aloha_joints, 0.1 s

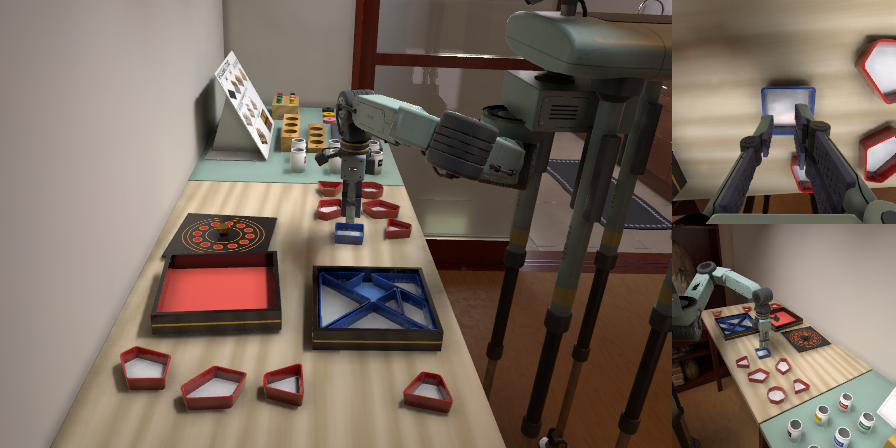R joints -63 109 79 135 69 84 -66, 549 -48 69, 0 1 -100, -12 -99 -1, 23. Torso joints 578. Base. Camera 677 1177 621, -7 -90 -43, -100 6 4
[-1.092, 1.899, 1.384, 2.355, 1.211, 1.473, -1.157, 0.19, 0.578, 0.000, 0.000, 0.000]

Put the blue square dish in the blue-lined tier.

[-1.077, 1.888, 1.418, 2.361, 1.237, 1.449, -1.181, 0.19, 0.578, 0.000, 0.000, 0.000]
